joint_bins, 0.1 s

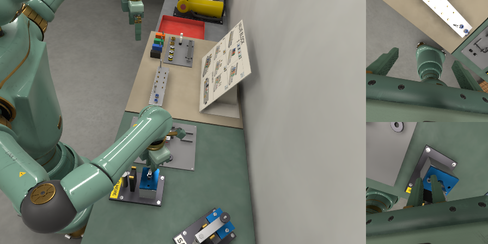R joints 114 52 -103 103 -119 109 -12, 496 -283 974, -2 -7 -100, 45 -89 5, 17. L joints 137 46 -103 100 161 -124 106, 466 240 1146, 0 0 -100, 17 -98 0, 110. Torso joints 276. Base. Camera 447 -652 1653, 20 61 -76, 98 -16 13

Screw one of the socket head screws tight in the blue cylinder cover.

131 128 124 128 131 125 87 39 128 128 128 128 128 128 128 255 128 128 128 128
